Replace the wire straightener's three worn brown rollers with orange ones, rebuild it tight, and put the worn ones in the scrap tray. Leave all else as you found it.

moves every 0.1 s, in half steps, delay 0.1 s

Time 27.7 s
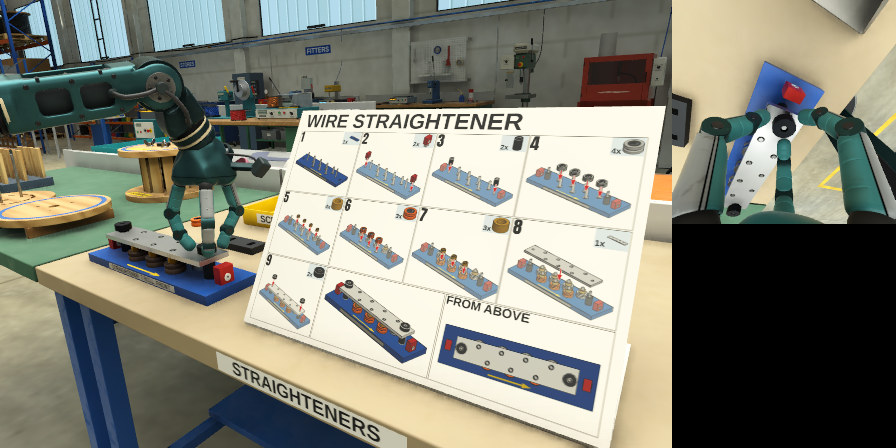C516 R443555424493600494429491431039t500472653i524514653m476514652e379494380

R500500500
hold
Rt500504500i497498500m502499501
Rt500506500i495497500m504498501
Rt500506500m504498500
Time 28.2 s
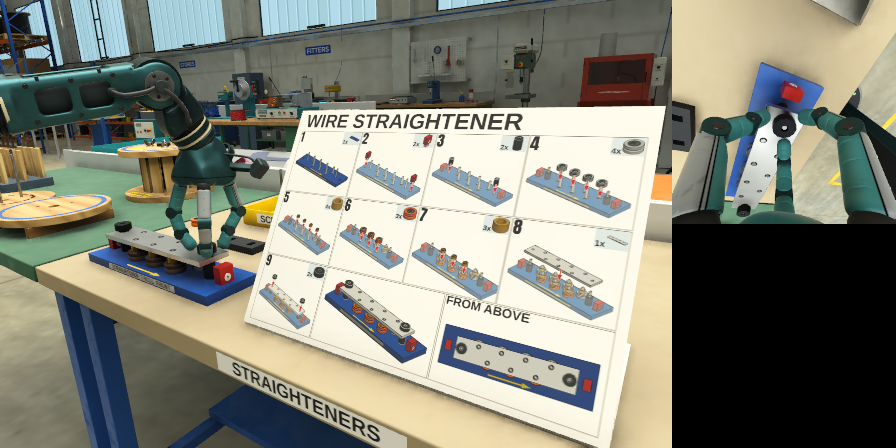C516 R443555424493600494426490433038t500473653i524514653m476514652e378494380

Rt500506500i495497500m505497500
R500500500500498500500t500506500i495497500m505497500
Rt500501500i499500500m505497500
R498500498500494500500t500506497i493496497m506496497
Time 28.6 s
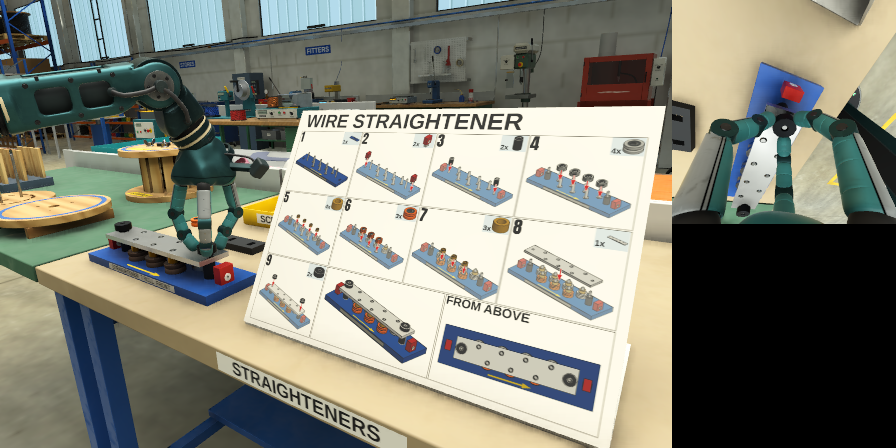C516 R443555424493600494427490433027t500480653i519511653m481511653e378494380

R498502500500470500500t500515493i482490490m517490490
R500502500500440500500t500523487i473484482m526485482
R498500500500412500500t500525486i471483480m528484480
R498500498500392500500
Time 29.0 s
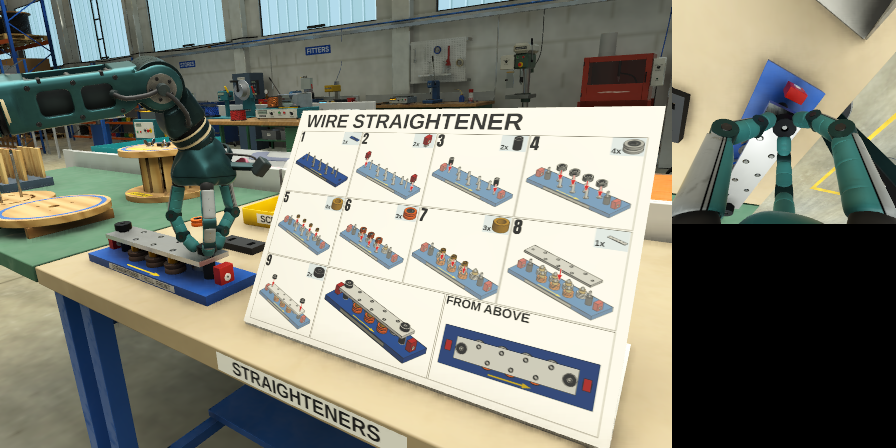C516 R443555424494600492442490419023t500481653i518510652m483510652e379494380

R498500498500382500500m527484481
R500498498500380500500
R500498498500380502500
R500500498500380502500
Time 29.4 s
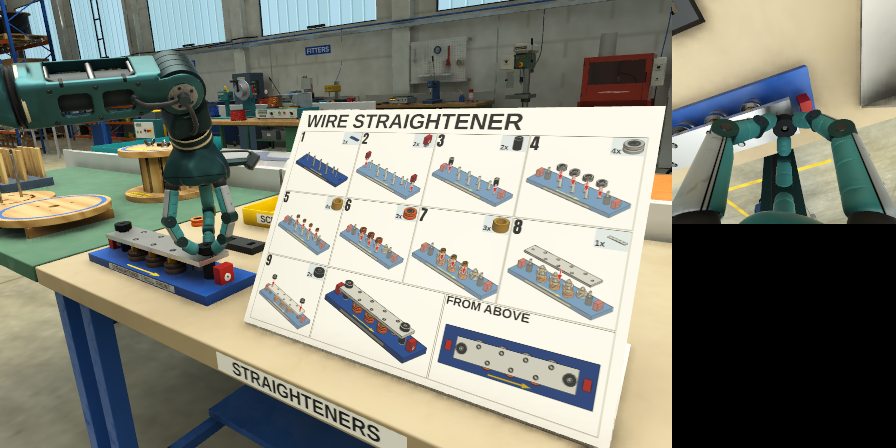C516 R442555424502600490516490402022t500481652i518510652m483510652e386490381

R500500498500380502500
R502498498500380500500
R502500498498380500500
R502500498498380500500
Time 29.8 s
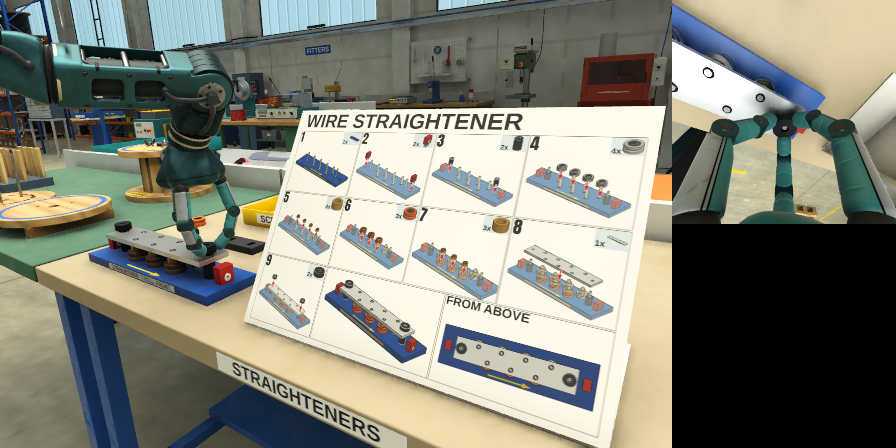C516 R442555424509600496584490446022t500481652i517510652m483510652e396481386

R504498498498382500500
R504500498498380500500
R504500498498380500500
R504500500498380500500
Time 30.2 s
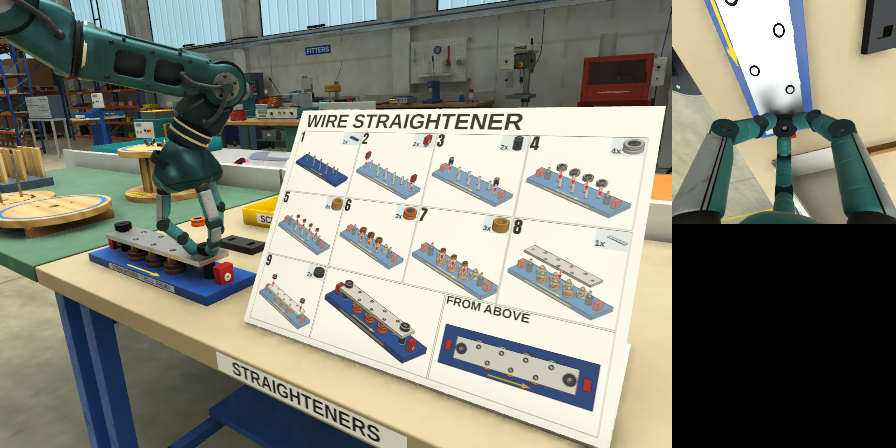C516 R442555424509600504596490526022t500481652i518510652m483510652e402470395

R504500500498380498500
R504500502498380498500
R504500502498380498500
R504500502498380498500
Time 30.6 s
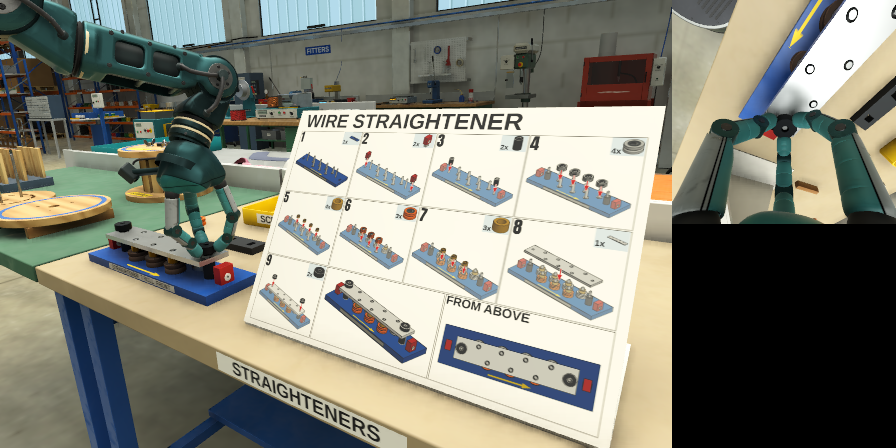C516 R442555424503600509545490589022t500481652i518510652m483510652e399471398

R502500502500378498500
R502500504500380498500
R502500504500380496500
R502500504502380496500
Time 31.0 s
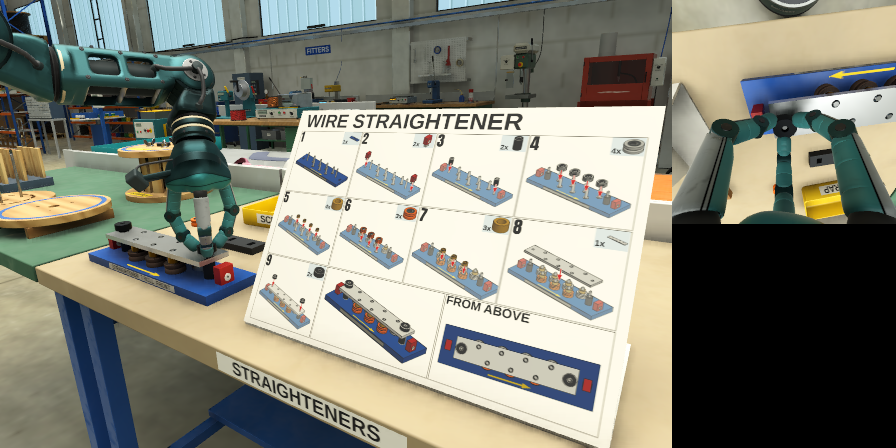C516 R443555424495599509464490593022t500482652i518510652m483510652e389482394

R500500504502378498500
R500500504500380498500
R498502502500380498500
R498500502502382498500
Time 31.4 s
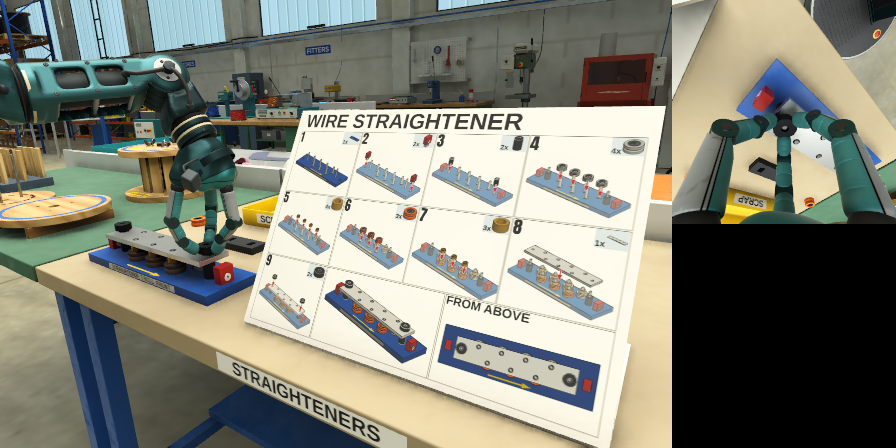C516 R443555424490599503407490535022t500482652i518510652m483510652e381490388

R498500502502398498500
R498502500502418498500
R498502500502452498500
Rt500522488i472483480m528484481
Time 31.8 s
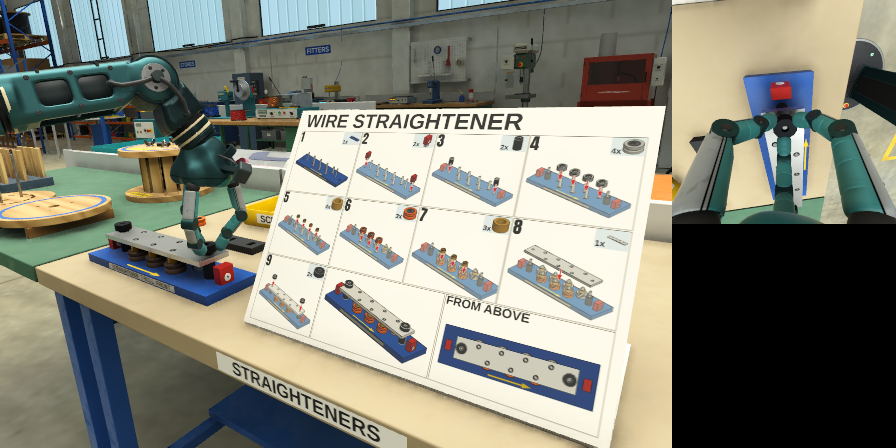C516 R443555424491600496407490465022t500482652i518510652m483510652e378494382

hold
hold
Rt500512495i485491492m515492492
R498500498500506502500t500501500i500500501m501500500
R498500498500530502500t500499500i501500500m499500500
